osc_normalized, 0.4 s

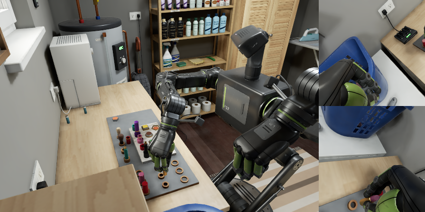R 553 151 109, 0 0 -100, 81 59 0, 5, tips 16 36 124, 24 54 125, 6 58 125, -10 40 62, -21 39 56. L 478 420 304, 0 1 -100, -98 19 0, 0, tips 15 -41 123, 24 -49 125, 6 -50 125, -10 -41 61, -22 -40 55. Camera 786 659 674, -34 -80 -49, -91 41 -3

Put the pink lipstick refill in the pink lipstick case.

[0.011, -0.433, 0.245, -0.002, -0.002, -0.035, 1.00, 0.000, 0.000, 0.000, 0.000, 0.000, 0.000, 0.000, 0.000, 0.000, 0.001, 0.003, -0.026, -0.004, 0.008, -0.022, -0.001, -0.001, 0.001, 0.000, 0.000, 0.000, 1.00, 0.000, 0.000, 0.000, 0.000, 0.000, 0.000, 0.000, 0.000, 0.000, 0.000, 0.000, 0.000, 0.000, 0.000, 0.000]
